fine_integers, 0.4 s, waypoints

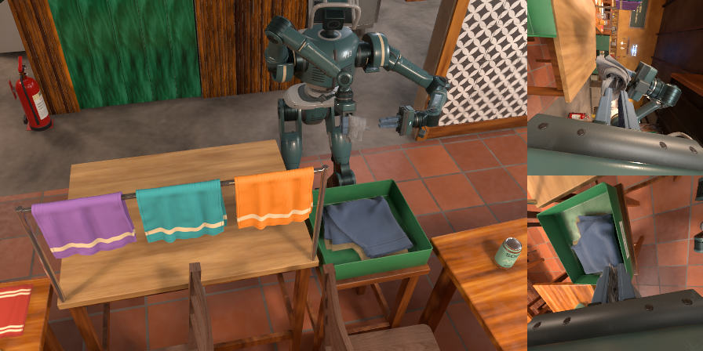R 450 -43 1037, 35 0 -94, -94 0 -35, 10. L 446 115 1050, 0 -100 0, -16 0 99, 12. Base. Camera 1878 -653 2242, -71 14 -69, 19 98 1
44983,-4321,103698,-20204,20276,-3675,1046,44623,11464,104976,15642,-1257,1326,1166,0,0,0

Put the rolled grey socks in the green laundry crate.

44944,-4304,103727,-20182,20287,-3675,604,44618,11459,104985,15639,-1257,1328,1166,1126,59,-3
